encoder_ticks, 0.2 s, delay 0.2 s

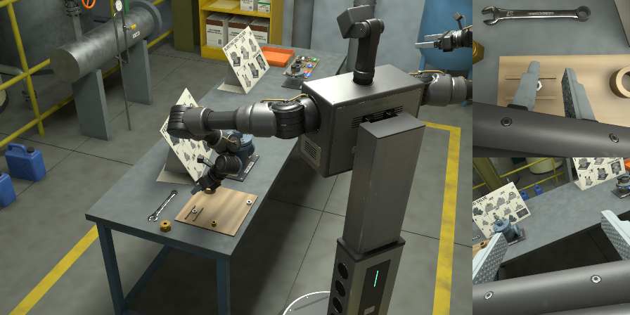R joints 91 125 -63 123 -35 38 -82, 333 -521 1393, 82 49 -29, 50 -87 -4, 110. L joints 77 45 -131 119 -78 -67 29, 418 449 904, 48 45 -75, 52 -84 -16, 27. Torso joints 870. Base. Camera -1101 979 2118, 76 -35 -55, -42 -91 0
3083,3467,1335,3446,1652,2480,1114,110,2920,2562,562,3399,1158,1284,2373,27,870,0,0,2048

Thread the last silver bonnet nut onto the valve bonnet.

3082,3468,1337,3445,1652,2481,1114,110,2829,2582,569,3335,1255,1181,2445,27,870,0,0,2048
